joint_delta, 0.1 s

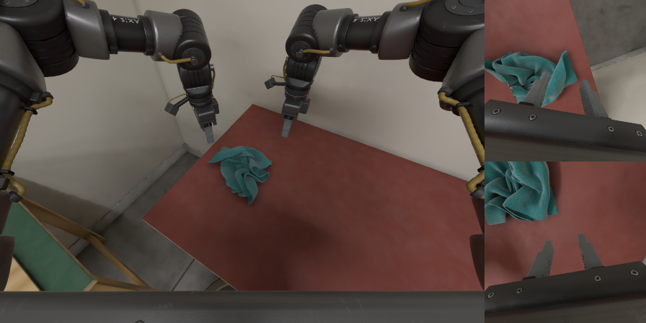R joints 109 12 -118 74 -71 28 83, 601 -150 148, -6 3 -100, 94 -35 -7, 42. L joints 110 10 -116 83 -69 23 96, 579 113 148, 0 -1 -100, 92 38 0, 51. Torso joints 697. Base. Head 0 52. Camera 125 0 578, 62 0 -79, 0 -100 0

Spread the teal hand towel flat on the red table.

R451477503453509491545497 L465494485494522469562500
